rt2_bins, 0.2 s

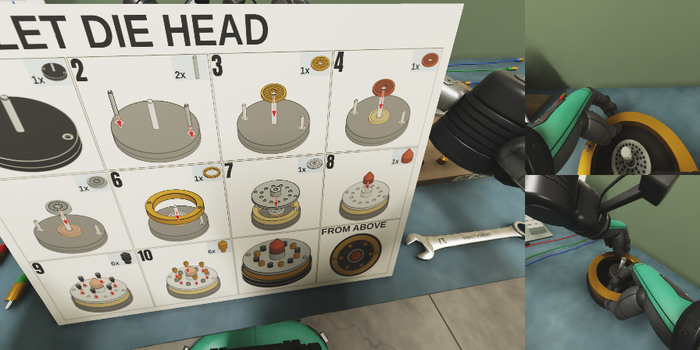R 652 53 48, -22 39 -89, 84 54 3, 14, tips 14 32 124, 21 61 125, 6 60 125, -10 43 56, -22 42 51. L 767 132 47, 31 -28 -91, -83 -55 -12, 12, tips 17 -33 123, 24 -60 125, 8 -59 125, -10 -43 56, -22 -42 51. Base. Head -5 36. Camera 198 -7 298, 62 -7 -78, -8 -100 2

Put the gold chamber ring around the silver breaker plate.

0 128 128 128 128 128 128 255 128 128 128 128 128 128 128 128 128 128 128 128 128 128 128 128 128 128 128 128 128 255 128 128 128 128 128 128 128 128 128 128 128 128 128 128 128 128 128 128 128 128
